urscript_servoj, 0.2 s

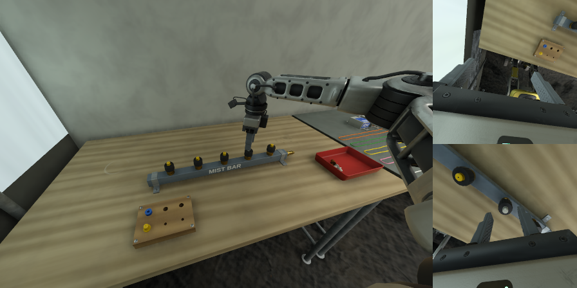R joints 105 51 -105 85 -80 88 166, 500 -302 115, 0 0 -100, 73 -68 0, 48. L joints -17 137 43 86 135 -106 28, 380 299 374, 0 0 -100, 0 -100 0, 110. Torso joints 375. Base. Head -20 34. Camera 123 -31 416, 77 -28 -57, -34 -94 0
servoj([1.8407, 0.8889, -1.8261, 1.4825, -1.3958, 1.5408, 2.8886]) # right
rq_move(144) # right
servoj([-0.3010, 2.3904, 0.7461, 1.5067, 2.3579, -1.8416, 0.4895]) # left
rq_move(0) # left
set_torso([0.375])
set_base([0.000, 0.000, 0.0000])
set_head([-0.3516, 0.6019])

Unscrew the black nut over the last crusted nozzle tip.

servoj([1.8317, 0.8958, -1.8304, 1.4850, -1.4027, 1.5299, 2.8975]) # right
servoj([-0.3004, 2.3903, 0.7461, 1.5075, 2.3578, -1.8417, 0.4899]) # left
set_base([0.000, 0.000, -0.0002])
